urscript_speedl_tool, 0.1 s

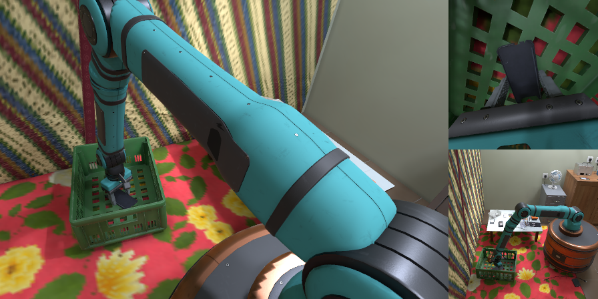R -345 871 734, 0 100 1, -53 1 -85, 62. Camera 903, 6 62 78, 100 -10 0

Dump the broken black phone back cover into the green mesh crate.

speedl(in_tool([0.000, 0.000, 0.000, 0.00, 0.00, 0.00]), a=5)
rq_move(69)
